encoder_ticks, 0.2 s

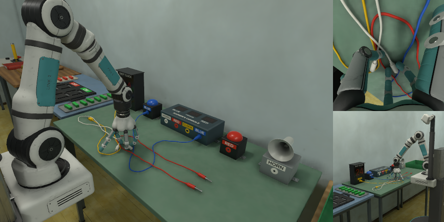R joints -16 12 131 0 37 97, 430 106 14, 0 0 -100, 15 -99 0, 39, tips 0 -27 146, 113 -37 129, 16 22 146, -17 22 146, -112 -36 130. Torso joints 562. Base. Camera -67 -647 582, 65 64 -41, 70 -71 2
1868,2183,3542,2047,2468,3153,39,0,-27,146,113,-37,129,16,22,146,-17,22,146,-112,-36,130,562,0,0,2048

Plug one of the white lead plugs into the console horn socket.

1867,2185,3542,2045,2467,3156,38,0,-26,146,113,-36,129,16,22,146,-16,22,146,-112,-36,130,561,0,0,2048
